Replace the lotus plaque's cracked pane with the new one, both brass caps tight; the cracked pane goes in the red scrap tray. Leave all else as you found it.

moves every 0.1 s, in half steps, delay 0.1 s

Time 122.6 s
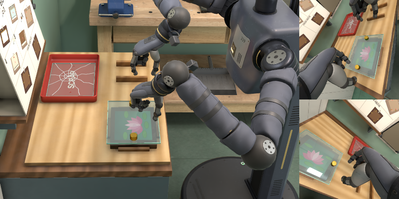C537 R503734600500600500400500497028t514517625i515576625m506544574r490540566l479540559e508684679 L506734545500600500574500433028t515483624i515424625m506457574r490460566l478461559e581731498

hold
hold
hold
hold
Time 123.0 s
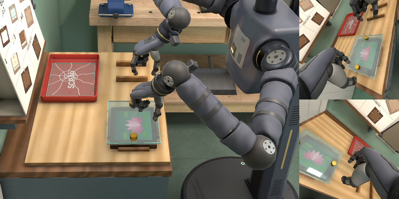C537 R503734600500600500400500497028t514517625i515576625m506544574r490540566l479540559e508684679 L506734545500600500574500433028t515483624i515424625m506457574r490460566l478461559e581731498

hold
hold
hold
hold
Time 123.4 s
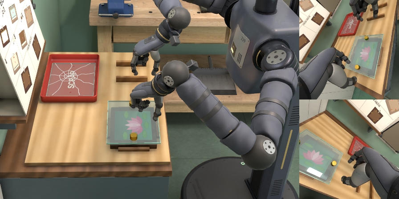C537 R503734600500600500400500497028t514517625i515576625m506544574r490540566l479540559e508684679 L506734545500600500574500433028t515483624i515424625m506457574r490460566l478461559e581731498

done
